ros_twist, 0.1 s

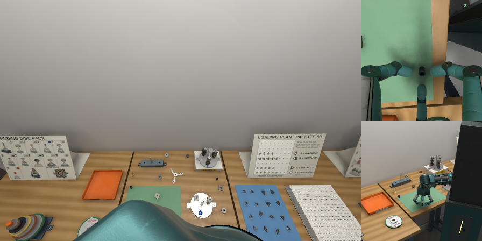R -9 281 874, 0 -1 -100, -97 -26 0, 37, tips 0 -27 136, 23 14 137, -23 13 137. Base. Head 50 46. Camera 82 61 1729, 45 53 -72, 76 -65 0

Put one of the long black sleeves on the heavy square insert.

twist: {linear: {x: 0.003, y: -0.003, z: -0.080}, angular: {x: 0.00, y: 0.00, z: 0.00}}
gripper: {position: 0.030}
thumb: {thumb_x: 0.000, thumb_y: 0.030, thumb_z: 0.000}
index: {index_x: -0.024, index_y: -0.016, index_z: 0.001}
middle: {middle_x: 0.034, middle_y: -0.022, middle_z: 0.001}
cmd_vel: {linear: {x: 0.000, y: 0.000}, angular: {z: 0.00}}
head: {pan: 0.00, tilt: 0.00}
